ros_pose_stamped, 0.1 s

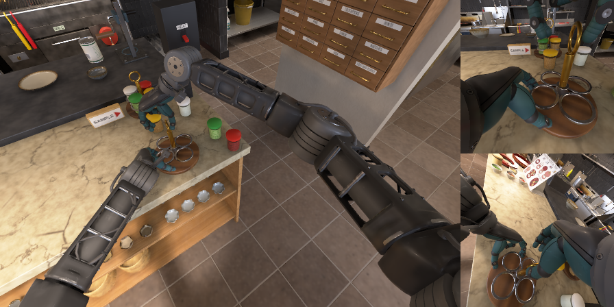R 719 -200 166, 0 1 -100, 67 74 1, 47, tips 16 10 124, 24 72 125, 6 72 126, -10 40 66. L 703 -163 29, 12 -52 -85, -99 -15 -6, 80, tips 19 -1 125, 23 -96 125, 8 -95 125, -10 -40 65. Head -41 52. Camera 218 -50 628, 47 -41 -78, -66 -75 0
right_pose: {position: {x: 0.7190, y: -0.2001, z: 0.1661}, orientation: {x: 0.359, y: 0.933, z: 0.003, w: 0.000}}
right_gripper: {position: 0.0467}
right_thumb: {thumb_x: 0.0158, thumb_y: 0.0101, thumb_z: 0.1242}
right_index: {index_x: 0.0241, index_y: 0.0718, index_z: 0.1253}
right_middle: {middle_x: 0.0060, middle_y: 0.0718, middle_z: 0.1255}
right_ring: {ring_x: -0.0101, ring_y: 0.0401, ring_z: 0.0659}
left_pose: {position: {x: 0.7032, y: -0.1629, z: 0.0288}, orientation: {x: 0.722, y: -0.634, z: 0.226, w: 0.159}}
left_gripper: {position: 0.0795}
left_thumb: {thumb_x: 0.0192, thumb_y: -0.0007, thumb_z: 0.1249}
left_index: {index_x: 0.0233, index_y: -0.0958, index_z: 0.1251}
left_middle: {middle_x: 0.0080, middle_y: -0.0946, middle_z: 0.1246}
left_ring: {ring_x: -0.0102, ring_y: -0.0404, ring_z: 0.0651}
head: {pan: -0.719, tilt: 0.900}

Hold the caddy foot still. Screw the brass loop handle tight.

right_pose: {position: {x: 0.7189, y: -0.2078, z: 0.1651}, orientation: {x: 0.360, y: 0.933, z: 0.003, w: 0.000}}
right_gripper: {position: 0.0421}
right_thumb: {thumb_x: 0.0148, thumb_y: 0.0131, thumb_z: 0.1242}
right_index: {index_x: 0.0241, index_y: 0.0698, index_z: 0.1253}
right_middle: {middle_x: 0.0060, middle_y: 0.0698, middle_z: 0.1255}
right_ring: {ring_x: -0.0101, ring_y: 0.0401, ring_z: 0.0660}
left_pose: {position: {x: 0.6984, y: -0.1626, z: 0.0150}, orientation: {x: 0.724, y: -0.634, z: 0.222, w: 0.157}}
left_gripper: {position: 0.0821}
left_thumb: {thumb_x: 0.0148, thumb_y: 0.0018, thumb_z: 0.1245}
left_middle: {middle_x: 0.0059, middle_y: -0.0950, middle_z: 0.1258}
left_ring: {ring_x: -0.0101, ring_y: -0.0404, ring_z: 0.0643}
